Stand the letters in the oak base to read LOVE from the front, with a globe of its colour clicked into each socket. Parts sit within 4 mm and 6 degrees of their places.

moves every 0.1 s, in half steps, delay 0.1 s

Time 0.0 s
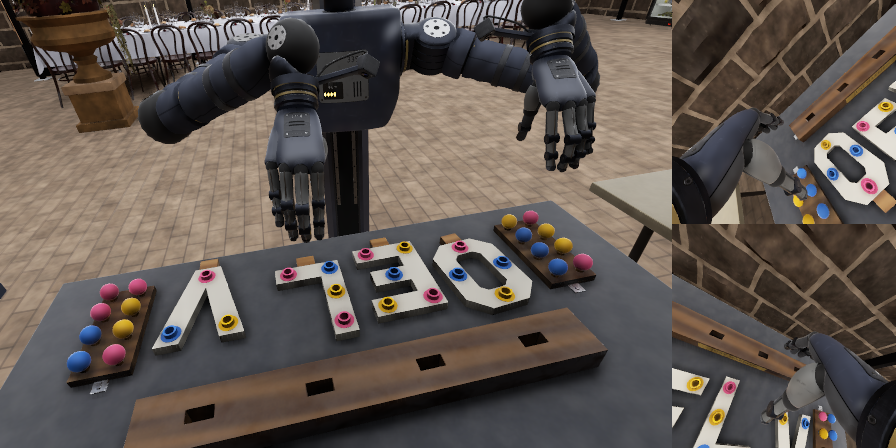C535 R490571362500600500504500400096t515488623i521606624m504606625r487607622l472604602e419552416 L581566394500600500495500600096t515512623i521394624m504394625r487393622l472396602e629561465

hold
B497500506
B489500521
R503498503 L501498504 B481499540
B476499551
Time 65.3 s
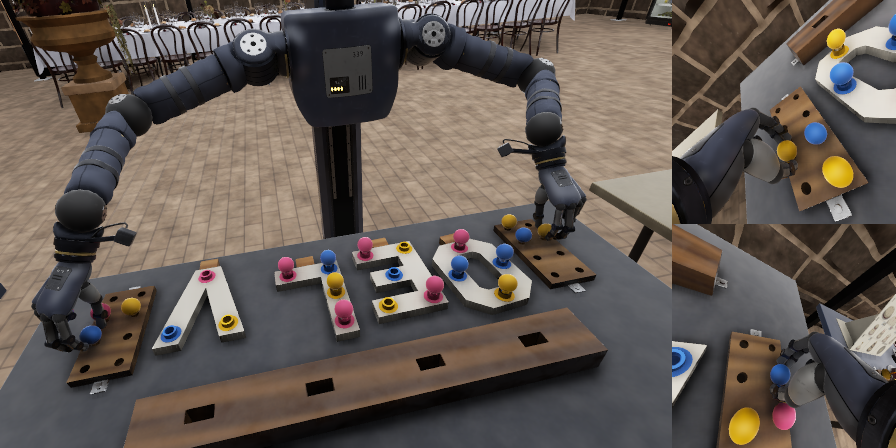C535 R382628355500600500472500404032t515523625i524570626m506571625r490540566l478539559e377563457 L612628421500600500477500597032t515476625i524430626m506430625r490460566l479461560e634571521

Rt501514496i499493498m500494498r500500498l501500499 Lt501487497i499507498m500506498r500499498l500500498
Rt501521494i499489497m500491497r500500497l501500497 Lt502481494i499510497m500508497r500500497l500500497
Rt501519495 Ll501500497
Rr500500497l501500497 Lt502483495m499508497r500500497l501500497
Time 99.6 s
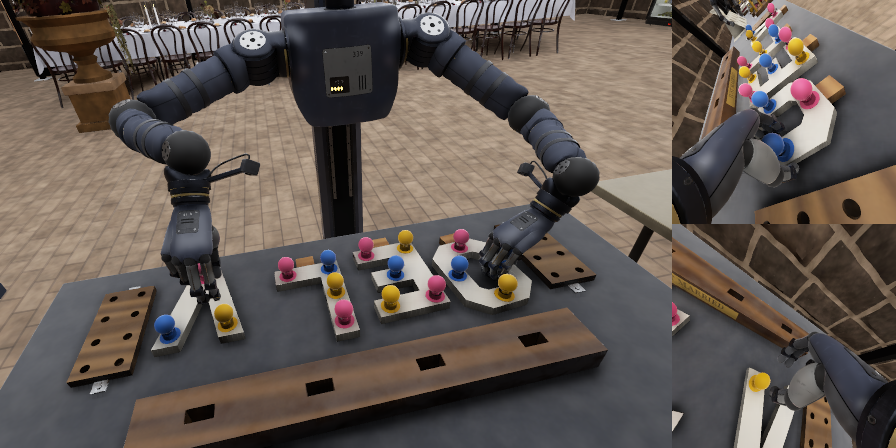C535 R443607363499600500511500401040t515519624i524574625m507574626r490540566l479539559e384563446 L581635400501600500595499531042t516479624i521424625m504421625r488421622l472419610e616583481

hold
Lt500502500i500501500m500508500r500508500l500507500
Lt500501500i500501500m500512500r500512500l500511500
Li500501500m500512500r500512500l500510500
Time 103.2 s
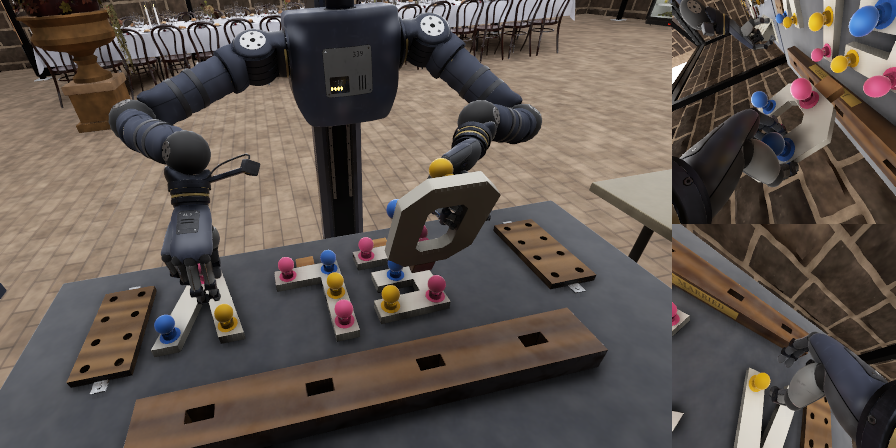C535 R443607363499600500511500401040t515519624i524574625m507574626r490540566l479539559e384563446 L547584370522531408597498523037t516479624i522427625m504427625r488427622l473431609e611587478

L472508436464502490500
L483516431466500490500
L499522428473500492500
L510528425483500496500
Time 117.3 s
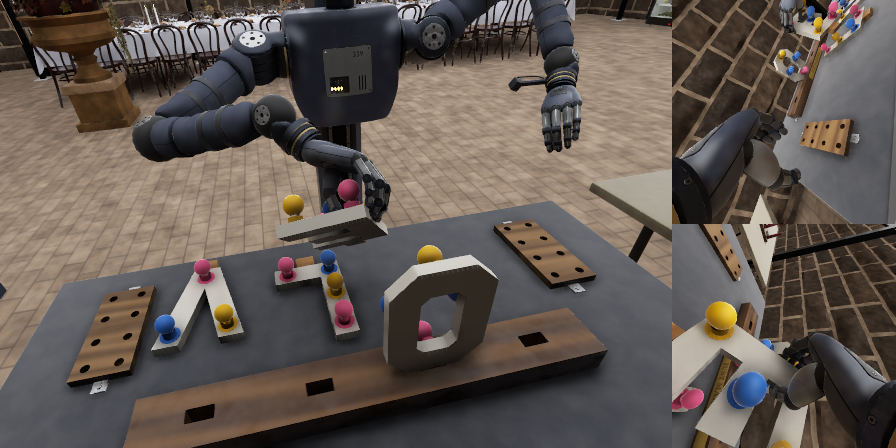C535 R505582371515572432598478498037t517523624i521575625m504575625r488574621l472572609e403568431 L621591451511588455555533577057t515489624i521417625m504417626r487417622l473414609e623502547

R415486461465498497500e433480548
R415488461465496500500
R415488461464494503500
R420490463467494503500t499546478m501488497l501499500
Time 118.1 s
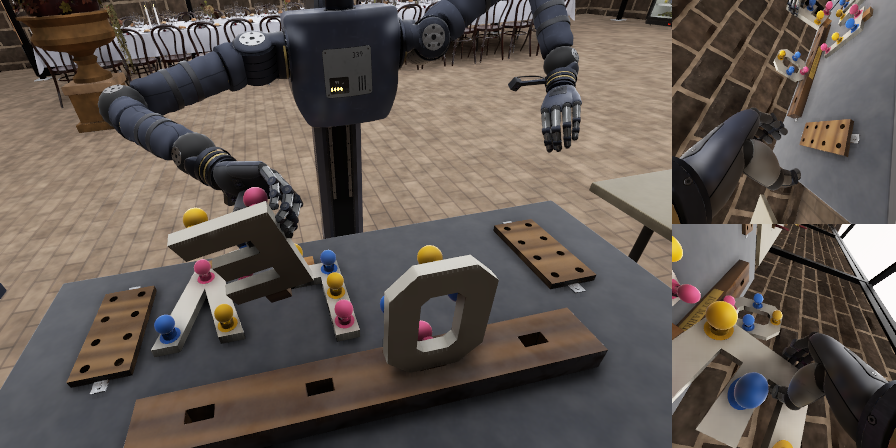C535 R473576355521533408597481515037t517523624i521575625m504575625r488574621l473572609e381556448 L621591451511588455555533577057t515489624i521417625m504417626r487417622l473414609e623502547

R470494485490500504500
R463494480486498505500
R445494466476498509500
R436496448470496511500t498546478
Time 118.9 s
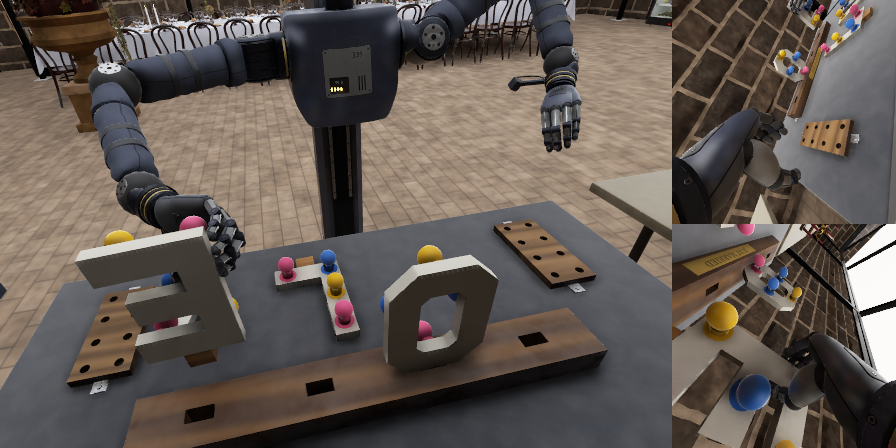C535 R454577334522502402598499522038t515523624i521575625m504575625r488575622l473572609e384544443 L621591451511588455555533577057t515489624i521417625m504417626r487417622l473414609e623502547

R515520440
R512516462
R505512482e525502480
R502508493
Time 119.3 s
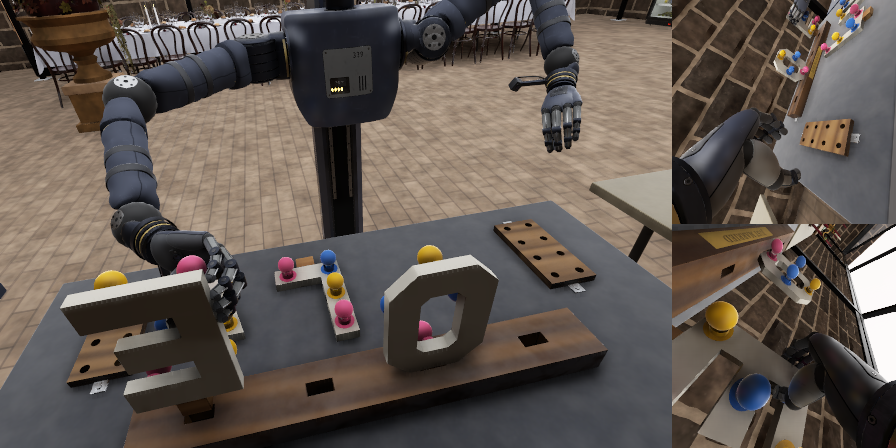C535 R457581322522500402598501522037t515523624i521575625m504575625r488575622l473572609e395548432 L621591451511588455555533577057t515489624i521417625m504417626r487417622l473414609e623502547

hold
Rl499499500
hold
R500498503499500501500
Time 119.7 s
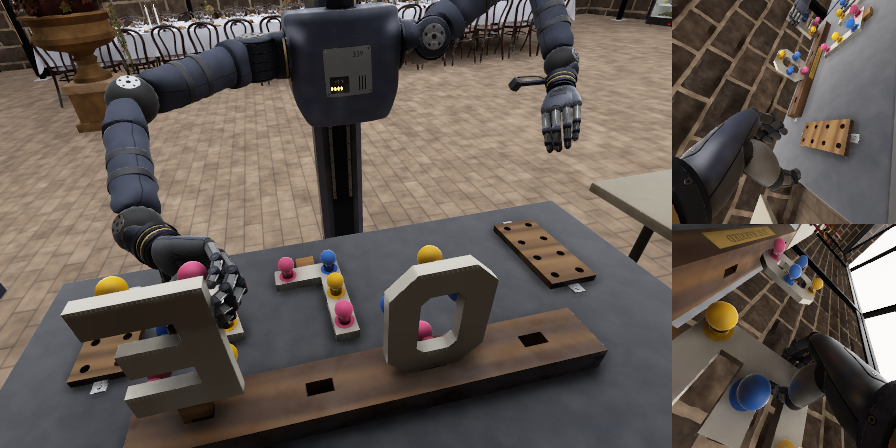C535 R457582321521500402598501521037t515523624i521575625m504575625r488575622l473571609e397548431 L621591451511588455555533577057t515489624i521417625m504417626r487417622l473414609e623502547

Rl499501500
R500498500
hold
hold
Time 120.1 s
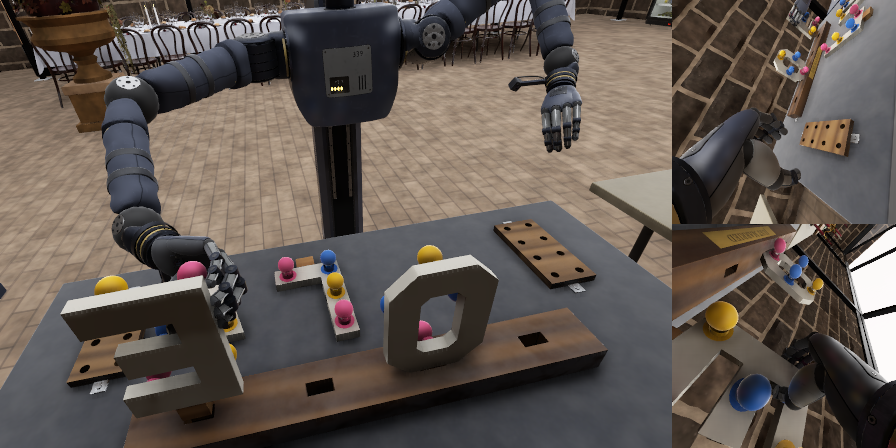C535 R457582321521499402598501521038t515523624i521575625m504575625r488575622l472572609e397548431 L621591451511588455555533577057t515489624i521417625m504417626r487417622l473414609e623502547

hold
hold
R500496503
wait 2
R501504501501498504500l501499500
R503510503
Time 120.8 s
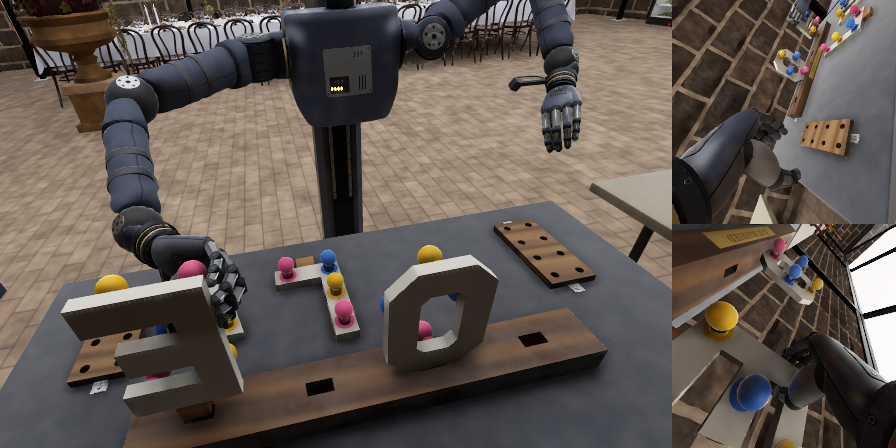C535 R457582322521499402598501521038t515523624i521575625m504575625r488575622l472572609e397548431 L621591451511588455555533577057t515489624i521417625m504417626r487417622l473414609e623502547

R503514503
R501514501501500501500
R500512500
R499510501
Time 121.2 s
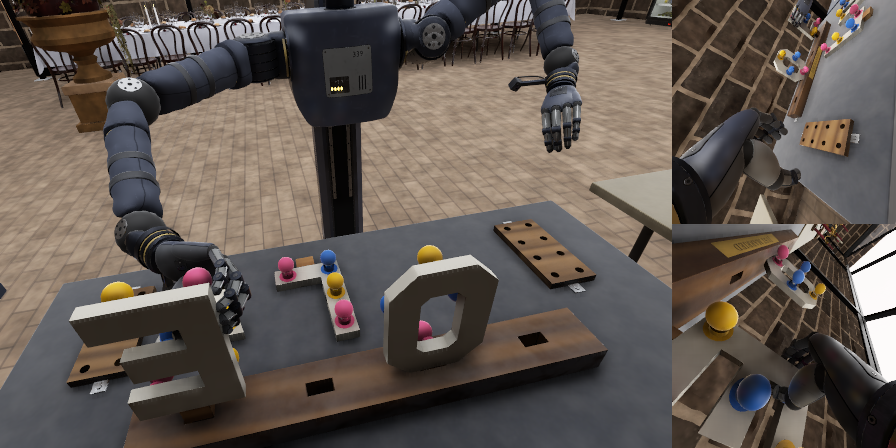C535 R457586322522501403597502522038t515523624i521575625m504575625r488575622l472572609e398549431 L621591451511588455555533577057t515489624i521417625m504417626r487417622l473414609e623502547

hold
hold
hold
R501508501t499543480i500475492m501488497r501493499l499499500
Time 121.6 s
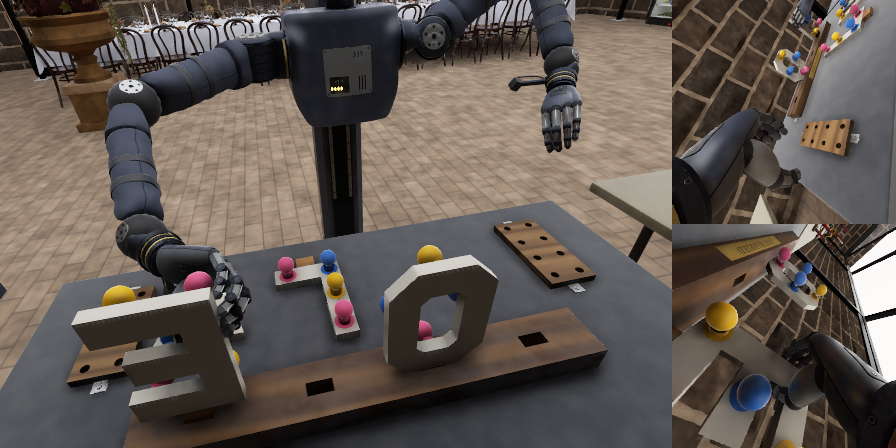C535 R457587322522501402597502522038t515523624i521575625m504575625r488575622l472572609e398550430 L621591451511588455555533577057t515489624i521417625m504417626r487417622l473414609e623502547

R501520501t497536486i500479495m501491498r501494499l499500500
R500526500t496531489i500482496m500492499r501495499
R500524500t496523493i499487497m500494499r500496499
R500518503t498508498i500495499m500498499r500499500
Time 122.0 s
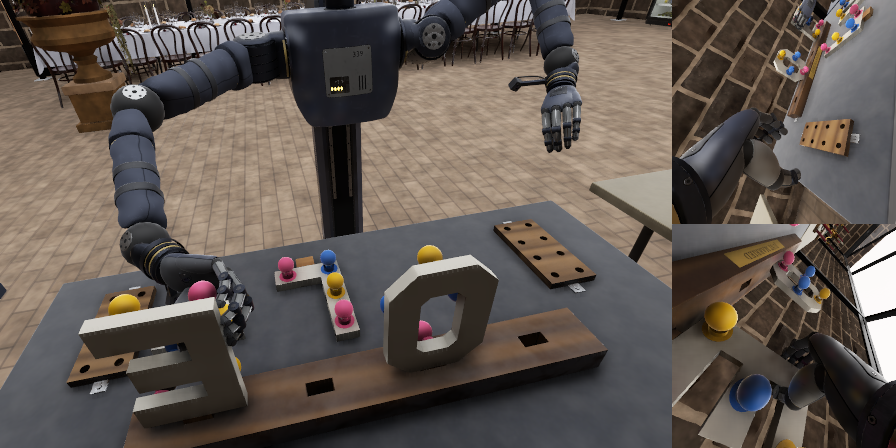C535 R457591322522501402597502522038t515523624i522575625m505576626r488576622l472572609e399552430 L621591451511588455555533577057t515489624i521417625m504417626r487417622l473414609e623502547

R500512503t500499500i500501500m500500499r500501500l500501500
Rt500498500i500502500m500502500r500502500l500502500
R500504500t500498500i500503500m500503500r500504500l500504500
R500500500t500497499i500504500m500505500r500505500l500505500 L500500500
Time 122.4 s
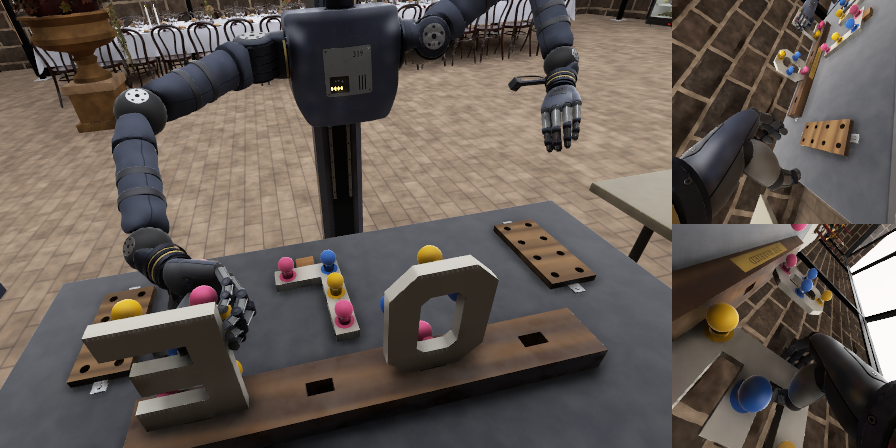C535 R457593322522501402597502522043t515519624i521577625m504577625r488577622l472573609e400554430 L621591452511588455555533577057t515489624i521417625m504417626r487417622l473414609e623502547

Rt501488500i500509500m500509500r500509500l500512500
Rt500491500i500505500m500505500r500505500
Ri500501500m500501500r500502500l501507500
Rt500499500
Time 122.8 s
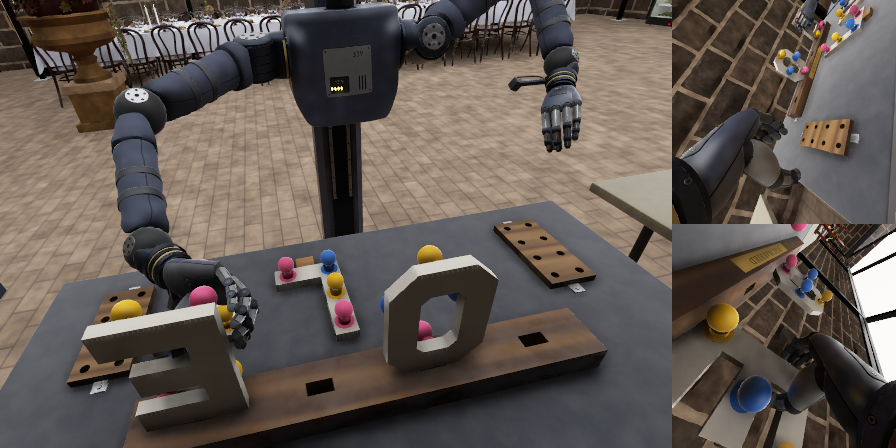C535 R457593322522501402597503522059t515511624i521584625m504585625r488585622l472584609e400554430 L621591451511588455555533577057t515489624i521417625m504417626r487417622l473414609e623502547

Rt500501500
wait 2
R498498513 L477502486501494504500
R495498524 L453506473504488507500
R492500527 L445506466505484509500
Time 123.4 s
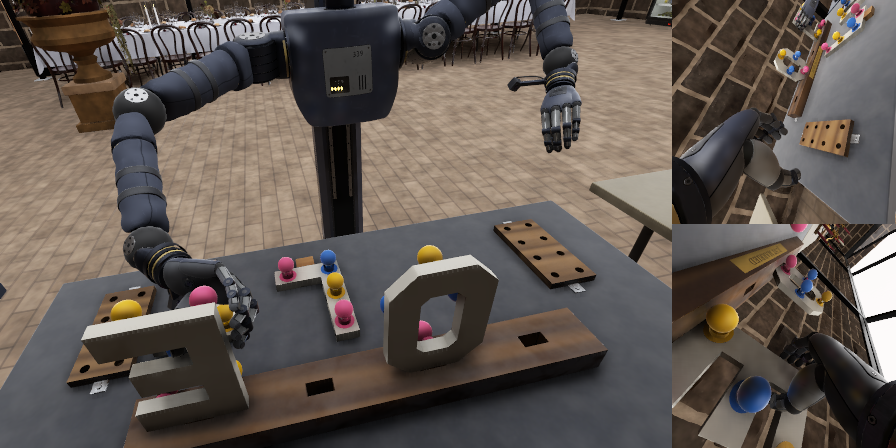C535 R457593323522501402597503522057t515511624i521583625m504583625r488584622l473586609e398553430 L619592450510589455553533578057t515489624i521417625m504417626r487417622l473414609e623503547

R493500522 L446506468505482509500
R496500522 L446508471504484510500
R494500529 L436510466507482510500e534620499
R490498542e466494528 L420510454509476510500
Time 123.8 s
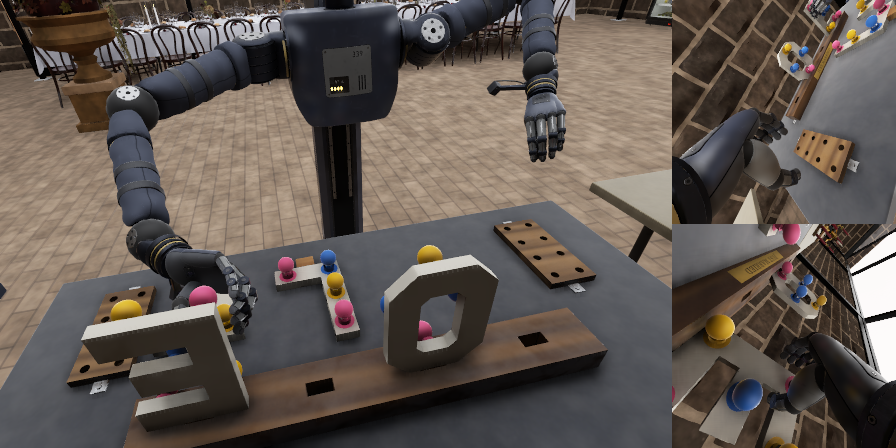C535 R456593328522501402597503522057t515511624i521583625m504583625r488584622l473586609e394553434 L607594444509591460541533585057t515489624i521417625m504417626r487417622l473414609e630521552

R488498552501500499500e459492538 L413508444512476510500
R485500560503500497500e457492542 L412508442518484511500
R485500563506500495500e458490544 L410510444521498505500
R486496565512500492500 L410512447518516499500
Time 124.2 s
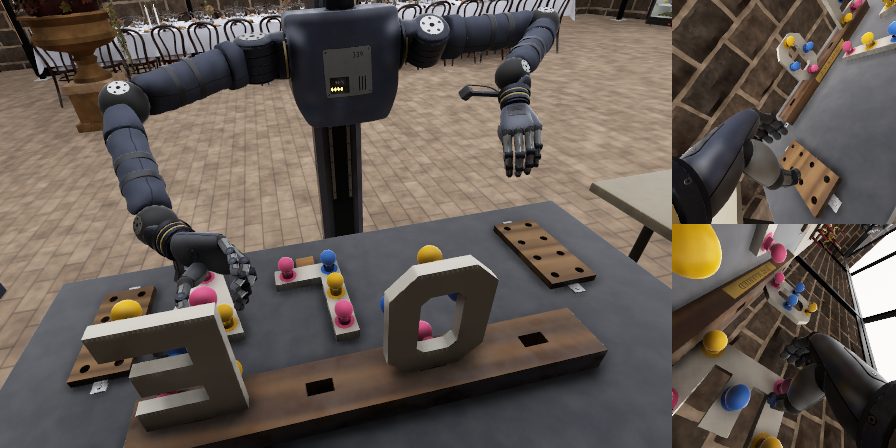C535 R453593340522502402598502522057t515511624i521583625m504583625r488584622l473586609e385552442 L588596433506595471525527593057t515489624i521417625m504417626r487417622l473414609e638544534

R486496565516500491500 L410514447517526498500
R484496566517500489500 L410512447513530496500
R486496565519500488500 L407512446510532496500e470538381
R486496565519502488500 L407512446509532498500
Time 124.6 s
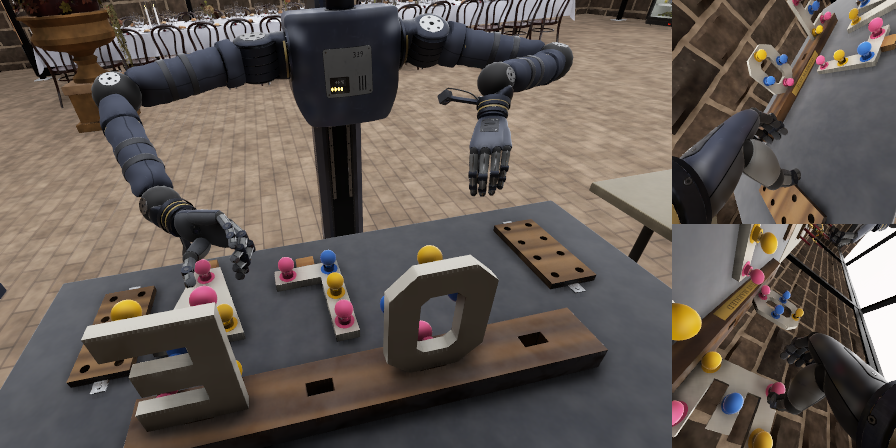C535 R450593354522511403598493521057t515511624i521583625m504583625r488584622l473586609e376550453 L568599422504598483540514591057t515489624i521417625m504417626r487417622l473414609e635560506

R486496565516502488500 L410510447509532498500
R486496565516502488500 L410512449506532497500
R486496565517504489500 L409512448506532497500
R486496565517504489500 L409512448507532499500
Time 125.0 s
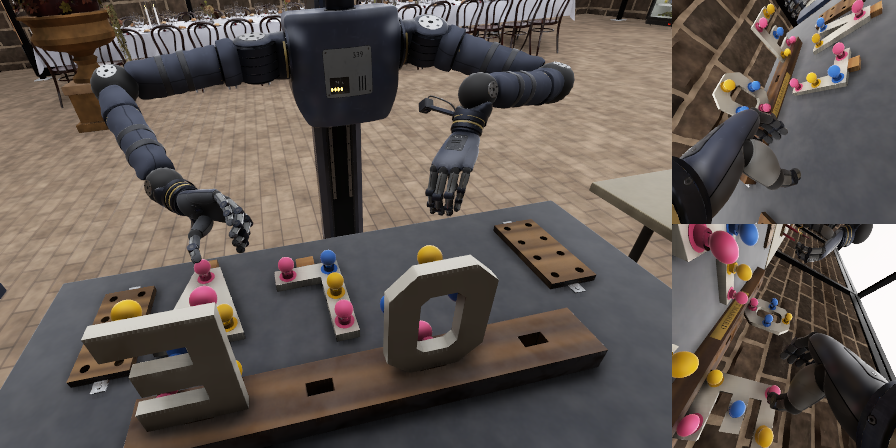C535 R447592369521522405597481517057t515511624i521583625m504583625r488584622l473586609e370548465 L547602410503599489562507578057t515489624i521417625m504417626r487417622l473414609e625566482

R487496563517504489500 L410512447506532500500
R487496563517504489500 L410512447506532500500
R487498563517504489500 L410512447504532499500
R486498562517504489500 L409512448506534500500e414496433
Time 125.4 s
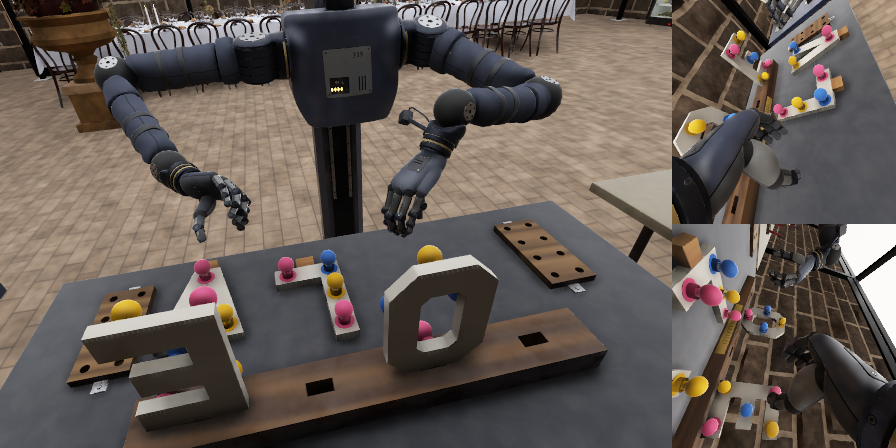C535 R444592383520533408595471511057t515511624i521583625m504583625r488584622l473586609e366545479 L527604399502600494579502561057t515489624i521417625m504417626r487417622l473414609e609568463

R488496555516504491500e490492558 L410512447504534502500e408494438
R489496548513504493500 L410512447504532502500e399492443
R493498539510504493500 L417518451504530502500e397490450
R494500529509502495500 L426524454503528500500
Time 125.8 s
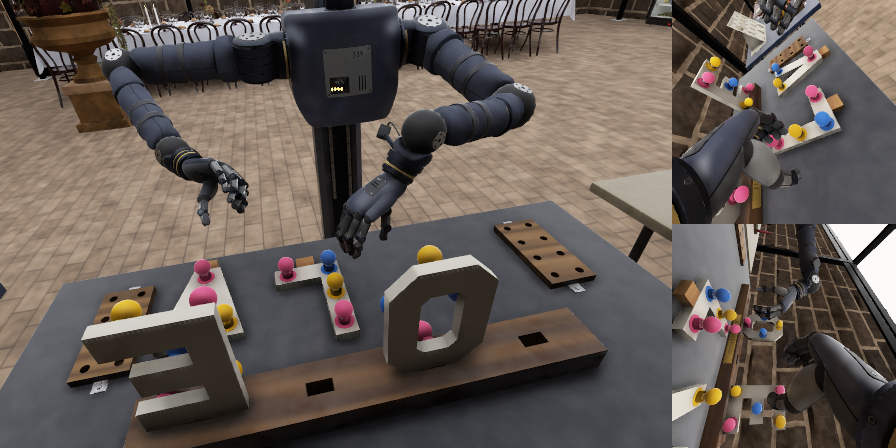C535 R441592395520542411593464503057t515511624i521583625m504583625r488584622l473586609e364543491 L507607388501600498592500539057t515489624i521417625m504417626r487417622l473414609e587567449

R496498520506500497500 L445532466501520501500
R497498514503500497500 L470534482500510500500
R500500511501502499500 L492530491499504501500
R501500507 L500522497499502501500
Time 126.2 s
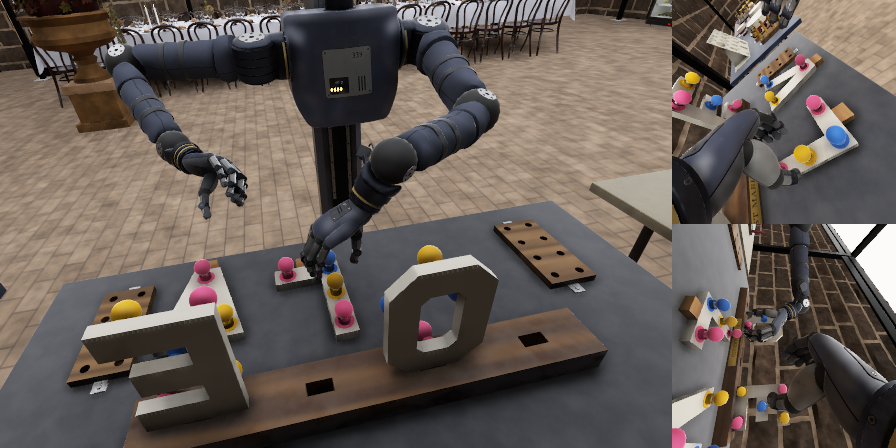C535 R440592401520545413592461501057t515511624i521583625m504583625r488584622l473586609e363542496 L494614381501600501597499524057t515489624i521417625m504417626r487417622l473414609e569567443

L501512499
R499500501
L500500500
hold
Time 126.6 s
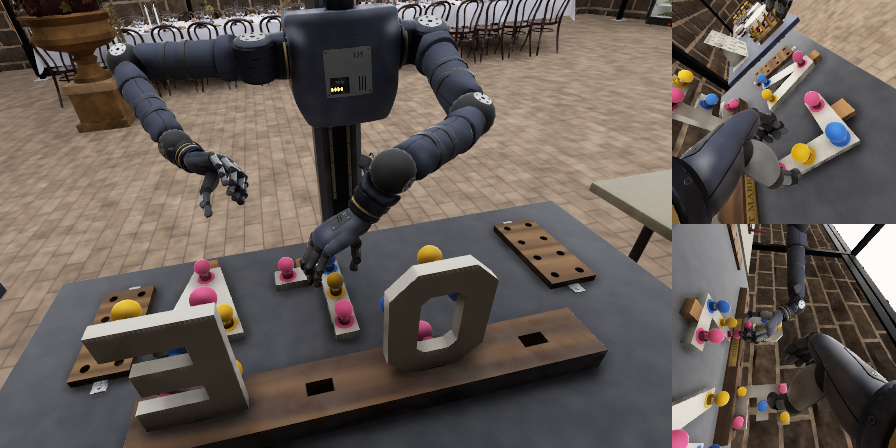C535 R440592402519546413592461500057t515511624i521583625m504583625r488584622l473586609e364542498 L494617380500600500597500523057t515489624i521417625m504417626r487417622l473414609e568569443

hold
hold
R501500499
R501502499
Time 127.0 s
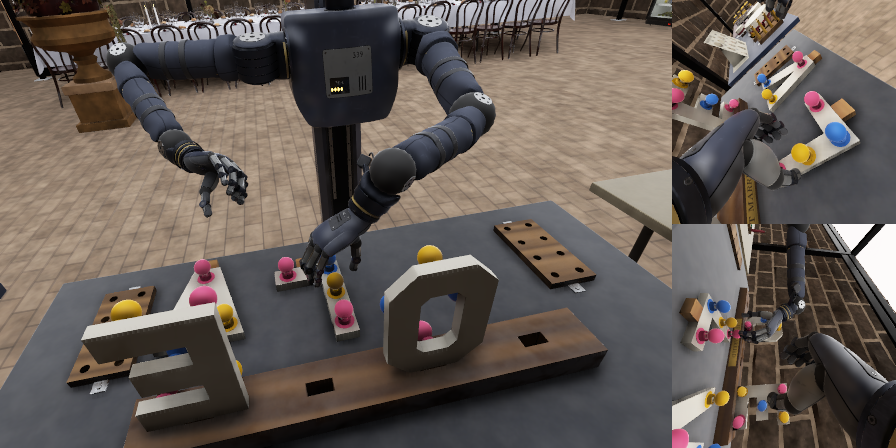C535 R440592402519545413592461500057t515511624i521583625m504583625r488584622l473586609e363542498 L494617380500600500597500523057t515489624i521417625m504417626r487417622l473414609e568569443

hold
hold
L500504500
L501524501
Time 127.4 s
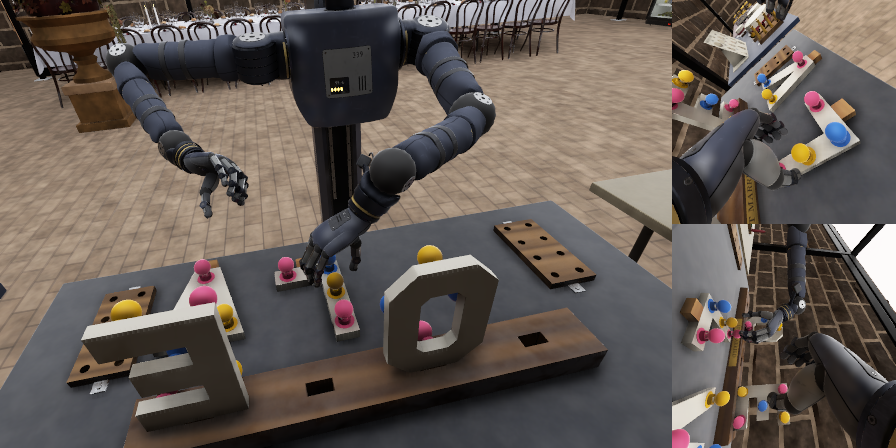C535 R440592401519546413592461500057t515511624i521583625m504583625r488584622l473586609e363542497 L494617380500600500597500523057t515489624i521417625m504417626r487417622l473414609e568569443

L501548501
L501564501
L500566500e487524509
L500554500e490510504
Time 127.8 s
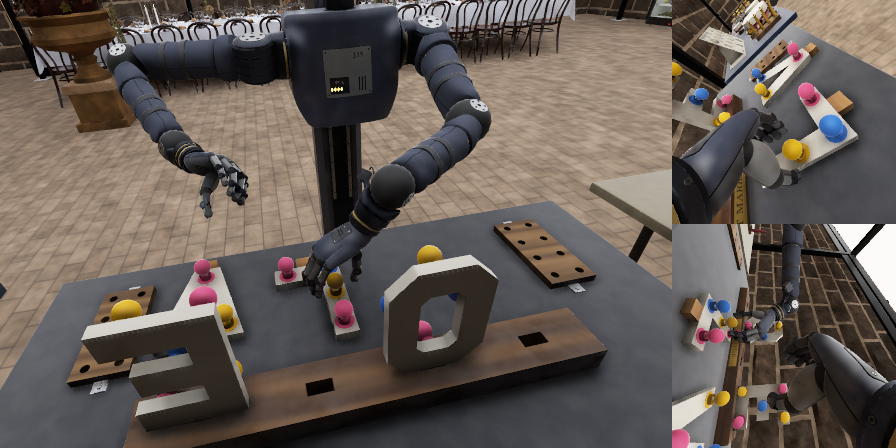C535 R440592401519546413592461500057t515511624i521583625m504583625r488584622l473586609e363542497 L494624380500600500597500523057t515489624i521417625m504417626r487417622l473414609e566573445

L500536500t500495500i500504500m500504500r500504500l500503500e494500500
L500520500t500494500i500503500m500502499l500505500e499496499
L500508500t501479497i499511499m500506499e500496500
L501502501t500496500i500503500m500502500e501496499
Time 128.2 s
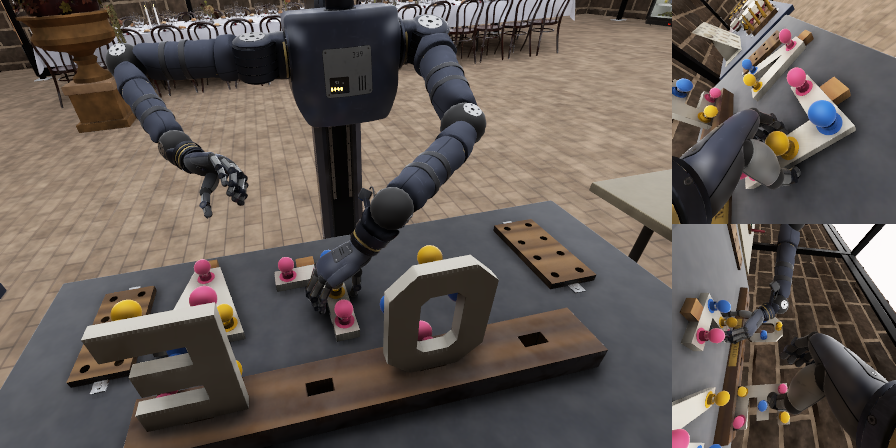C535 R440592401519545413592461500057t515511624i521583625m504583625r488584622l473586609e363542497 L494635380500600500597500523051t515486624i521420625m505420625r487419622l473417610e565574445

Lt501485497i500509499m500506499r500507499l500506500
L500500500t500507501i500498500m499500500r500501499l499500500
Lt500503501i500499500r500504500l500502500
Lt501484497i500509499m500504500r500502500l500503500
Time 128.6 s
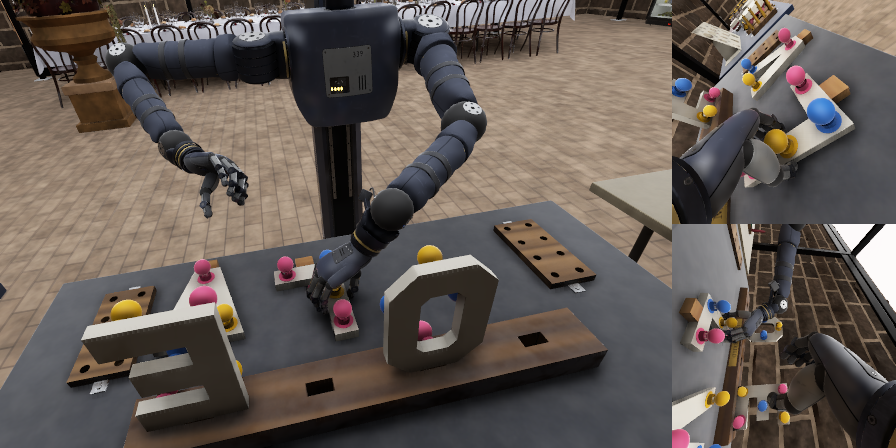C535 R440592401519546413592461500057t515511624i521583625m504583625r488584622l473586609e363542497 L494635380500600500597500523040t515479624i521424625m505423625r487423622l473422609e565574445

Lt503463488i500520496m500510498r500505499
Lt505453479i499526493m501513496r501507499
Lr501508499
Lt505455479i499528492m500515496l500503500
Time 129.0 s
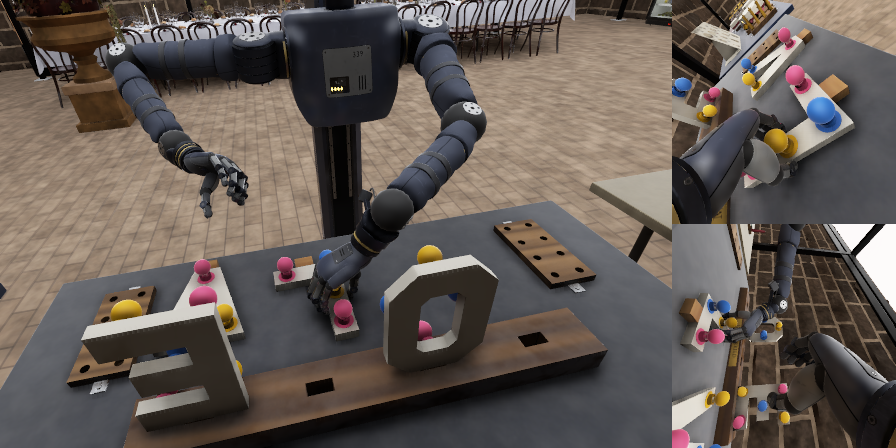C535 R440592401519546413592461500057t515511624i521583625m504583625r488584622l473586609e363542497 L494635380500600500597500523038t515478624i521425625m504424625r487424621l473425609e565574445

Lm500515496
Lt505455479r500508498
hold
L500496500
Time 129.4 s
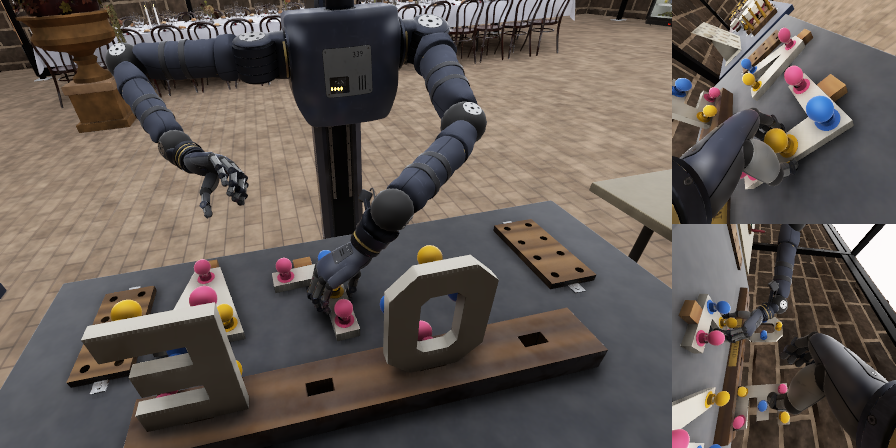C535 R440592401519545413592461500057t515511624i521583625m504583625r488584622l473586609e363542497 L494635380500600500597500523037t516477624i521424625m504424625r487425622l473428610e565574445

L500478500
L501452501
L506426500497498500500t503455479l500502500
L514408501493500498500
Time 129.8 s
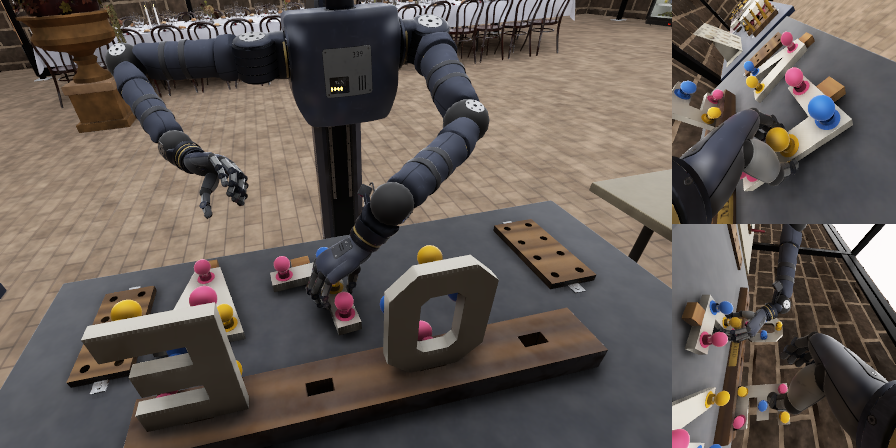C535 R440592401519546413592461500057t515511624i521583625m504583625r488584622l473586609e363542497 L494632380500600500597500523037t517477624i521424625m503425625r487426621l473428609e566572444

L531410501483500496500
L547424503472500493500e578456508
L559440503466500493500t501455478r501506499l500502499
L566452501466502493500
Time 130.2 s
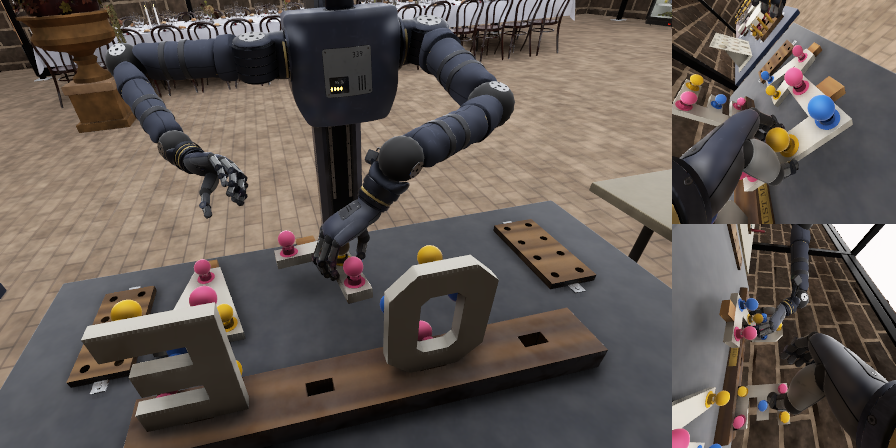C535 R440592401519546413592461500057t515511624i521583625m504583625r488584622l473586609e363542497 L500612380504599486597499523037t517477624i520424625m503425625r487426621l473429610e579563444

L572464502466502493500
L575472502465500491500l500499500
L576474500465500491500
L576472500466502493500e567488544
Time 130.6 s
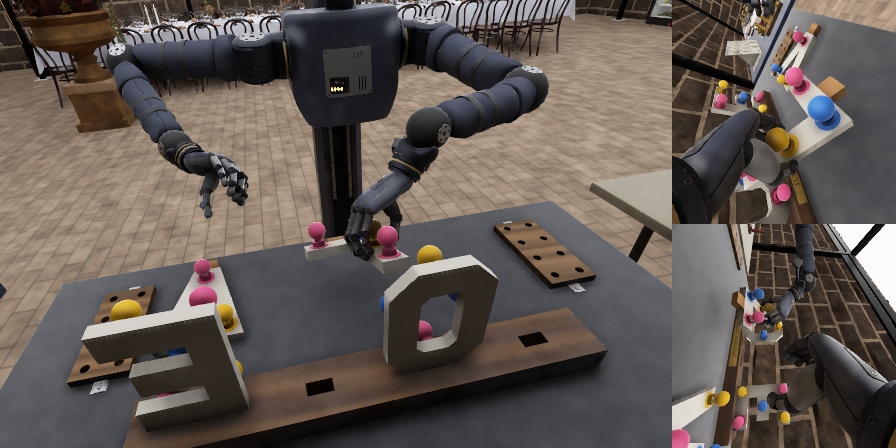C535 R440592401519546413592461500057t515511624i521583625m504583625r488584622l473586609e363542497 L514604379508593463597500522037t517477624i521424625m503425625r487425621l473430609e597559451

L576474500468502492500
L576476500466500490500
L576478500465500491500
L575476499465500491500
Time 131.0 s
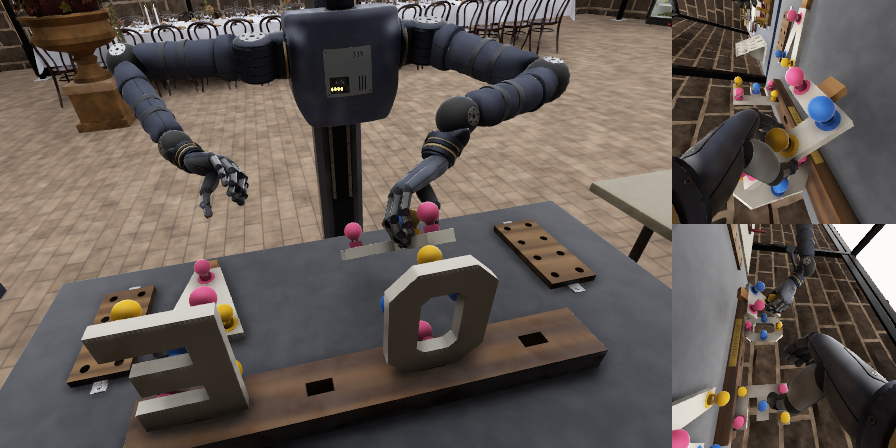C535 R440592401519546413592461500057t515511624i521583625m504583625r488584622l473586609e363542497 L533597378515577438598499522037t516477624i521424625m503425625r487425621l473429609e611557462

L575476499465500491500
L577476498465500491500
L578478499466500490500t501455479l500501500
L578476499466500490500
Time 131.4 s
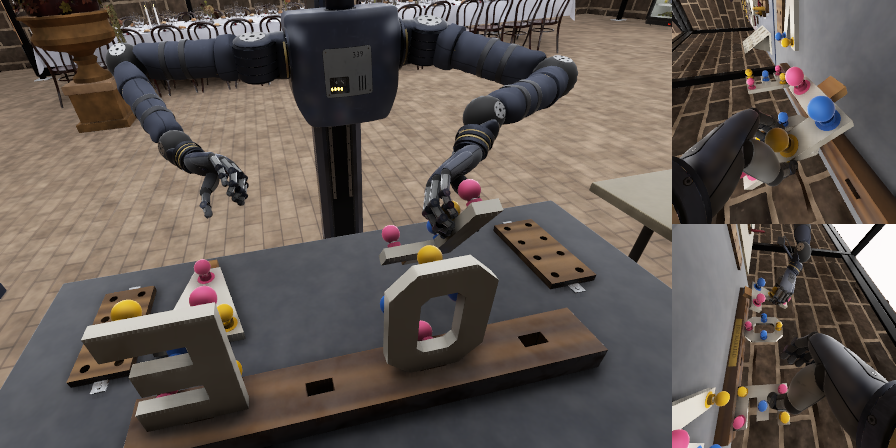C535 R440592401519546413592461500057t515511624i521583625m504583625r488584622l473586609e363542497 L548592376518559421598499522037t516477624i521424625m504425625r487425621l473429609e622560474

L577476498465502491500
L577478492465500491500
L577484483465500491500
L573488473465500491500
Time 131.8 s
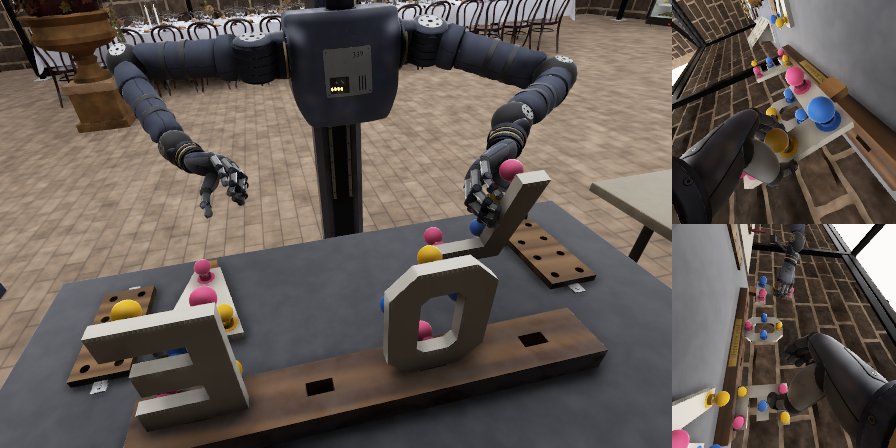C535 R440592401519545413592461500057t515511624i521583625m504583625r488584622l473586609e363542497 L568586375521531407598498522037t515477624i521425625m504425625r487425621l473429609e629563487

L564498457465500491500
L555510441468500492500
L538522429479500495500
L524524426489498497500
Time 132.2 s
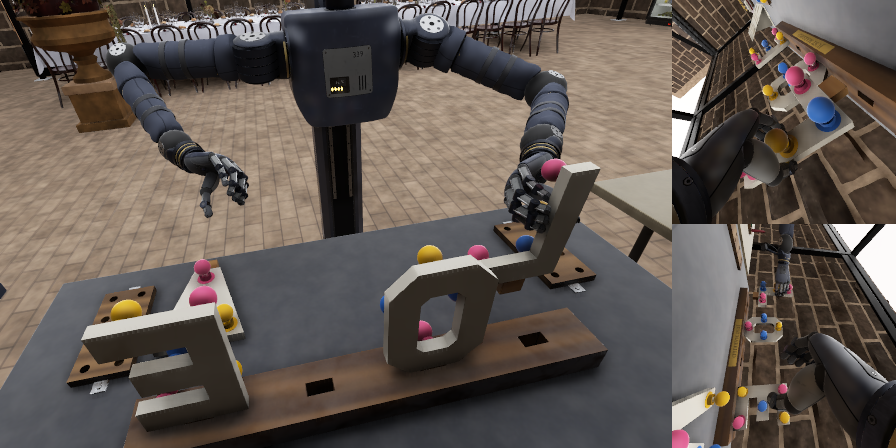C535 R440592402519546413592461500057t515511624i521583625m504583625r488584622l473586609e363542497 L582584365522505403598498522037t515477624i521425625m504424625r487425621l473430609e626573490

L512520440
L506518459
L504512480
L502508493
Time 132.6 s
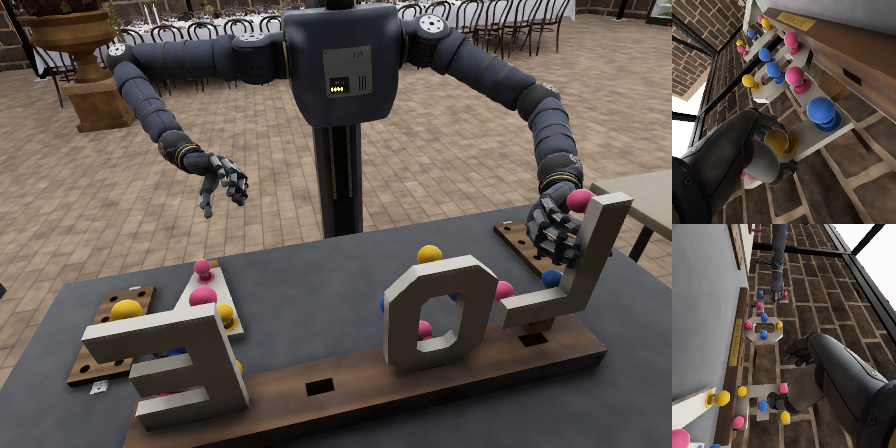C535 R440592401519546413592461500057t515511624i521583625m504583625r488584622l473586609e363542497 L586589353523500403597497523037t515477624i521425625m504424625r487425621l473430609e620576480

L501504499
hold
hold
hold
hold
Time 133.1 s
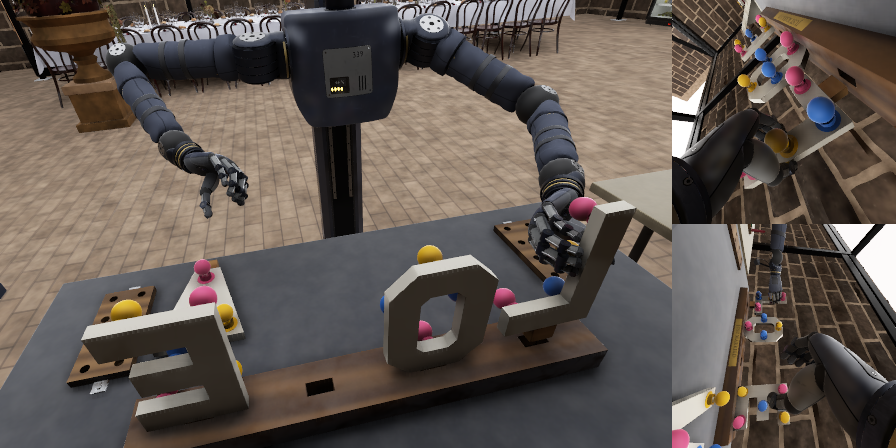C535 R440592401519546413592461500057t515511624i521583625m504583625r488584622l473586609e363542497 L586591351523500403597497523037t515477624i521425625m504424625r487425621l473430609e619577479

L499504501501502501500
L498512504
L500516503
L500516500
L500514500
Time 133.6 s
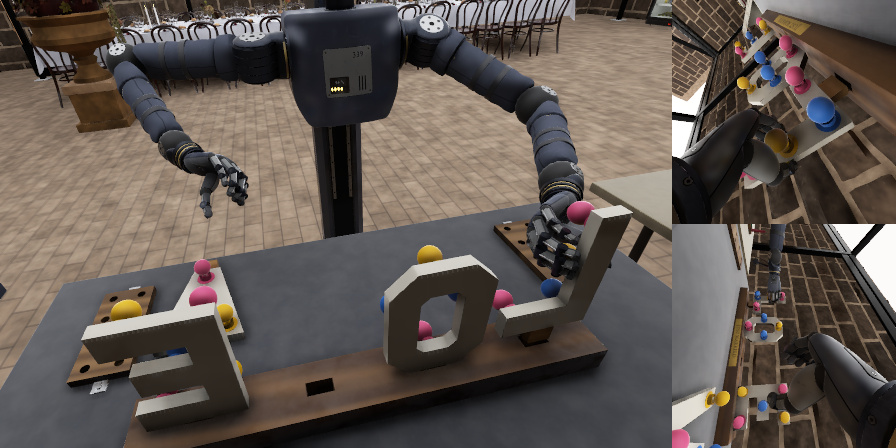C535 R440592401519546413592461500057t515511624i521583625m504583625r488584622l473586609e363542497 L586593351522501402598498522037t515477624i521425625m504424625r487425621l473430609e618578479

L499510501
hold
hold
hold
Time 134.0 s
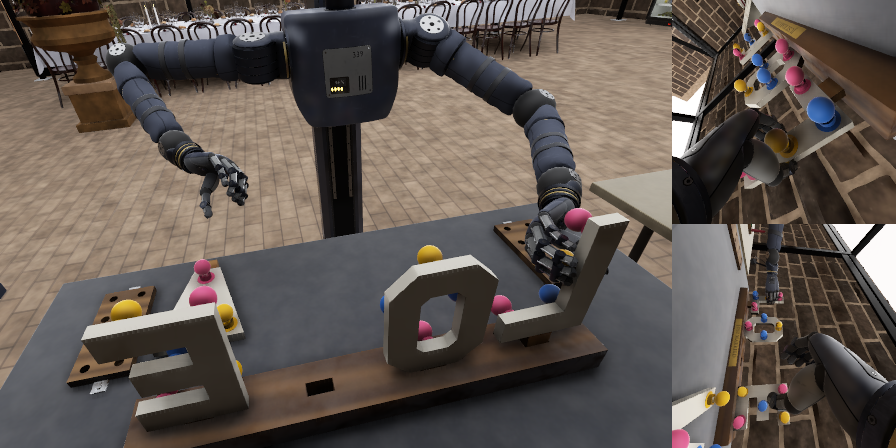C535 R440592401519546413592461500057t515511624i521583625m504583625r488584622l473586609e363542497 L586596351522501402598498522037t515477624i521425625m504424625r487425621l473430609e618579479

L500510500t500461484i500524494m501513496r500506499
L500522500t498469489i500520496m501511497r500505499
L499528501t497474491i500517496m501510497l500499500
L501524501t497481495i500512498m501507498r500503500
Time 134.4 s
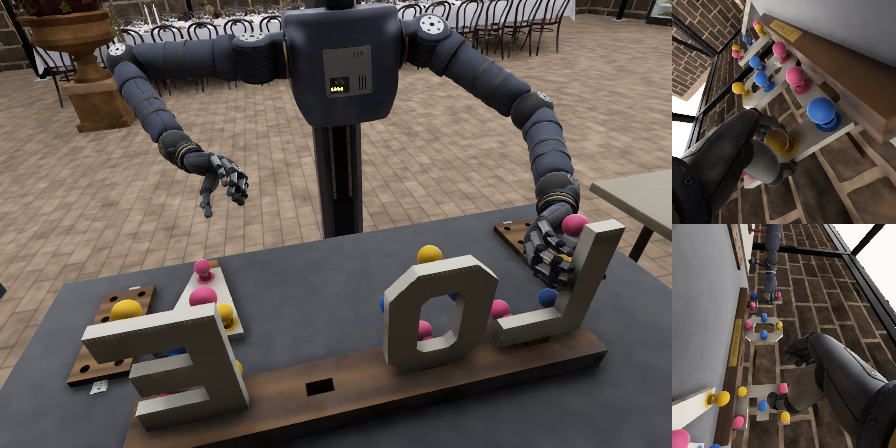C535 R440592401519546413592461500057t515511624i521583625m504583625r488584622l473586609e363542497 L586598351522501402598498522038t515477624i521425625m504424625r487424622l473430609e617581479

L501518501t499493499i500504500m500502500r500501500l500499500
L501514501t501500500i500499500m500499500r500499500
Lt501501500i500497500m500498500r500498500l500498500
Lt501502500i500496500m500497500r500496500l500497500
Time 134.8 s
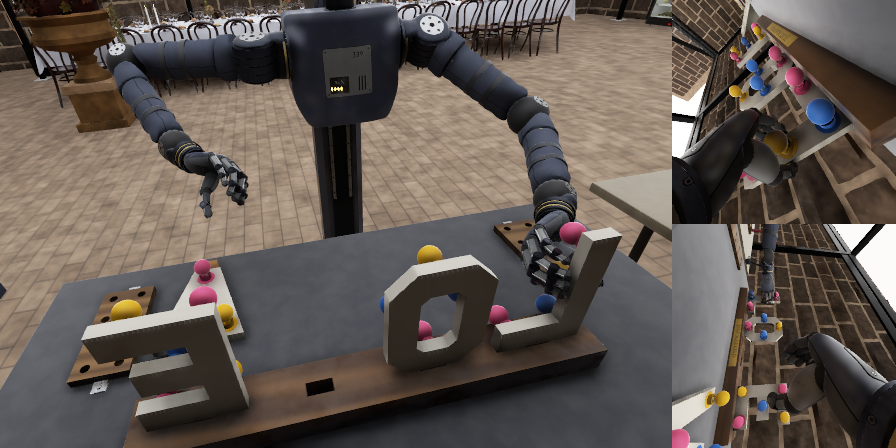C535 R440592402519545413592461500057t515511624i521583625m504583625r488584622l473586609e363542497 L586602351522500402598498522041t514479624i521424626m504424625r487424622l473429609e615583479

L500502500t501503500i500496500m500496500r500495500l500495500
L500498500t500512500i500491500m500490500r500491500l500488500
L500496500t500510500i500495500m500493500r500494500
Lt500506500i500499500m500497500r500499500l500493500
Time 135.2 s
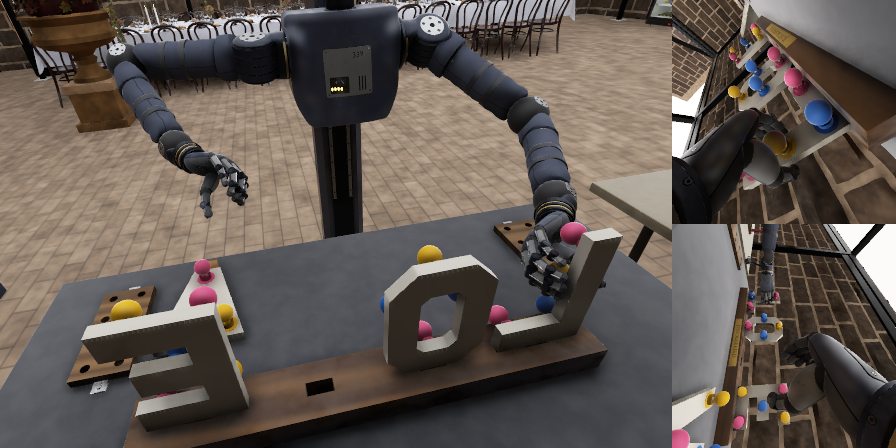C535 R440592401519546413592461500057t515511624i521583625m504583625r488584622l473586609e363542497 L586603351522501402598498522056t515487624i521416626m504416625r487416622l473419609e615583479

Lm500503500l500497500
Lm500503500
L500498503
L495498521
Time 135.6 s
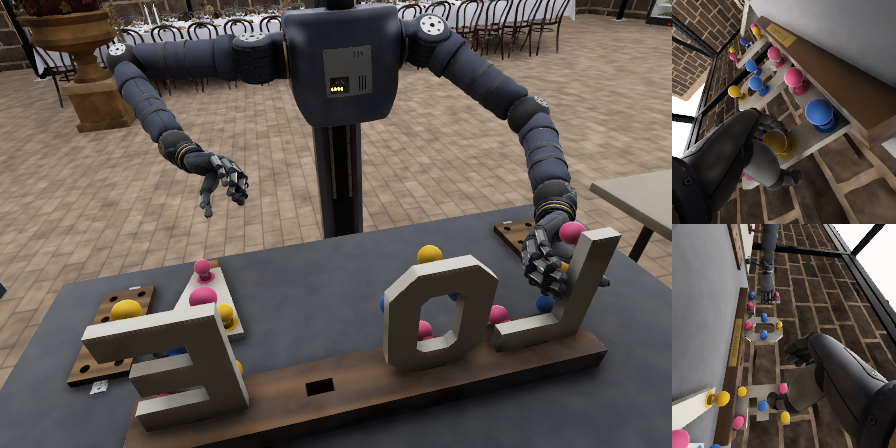C535 R440592401519546413592461500057t515511624i521583625m504583625r488584622l473586609e363542497 L586603351522501402598498522058t515490624i521417626m504417625r487417622l473414609e615583479

L490500539
L488500555
L486498565
L482496579
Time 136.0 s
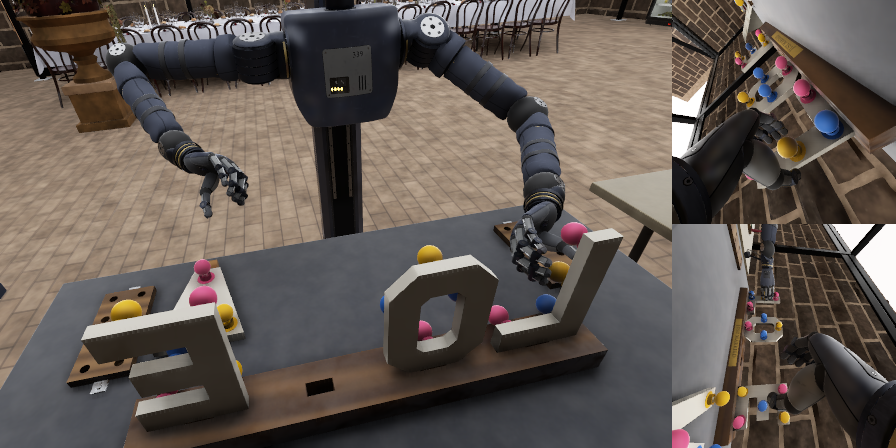C535 R440592401519546413592461500057t515511624i521583625m504583625r488584622l473586609e363542497 L584602361522501402598498522058t515490624i521417626m504417625r487417622l473414609e618586486

L481488588
L479472590
L480460581
L483458570
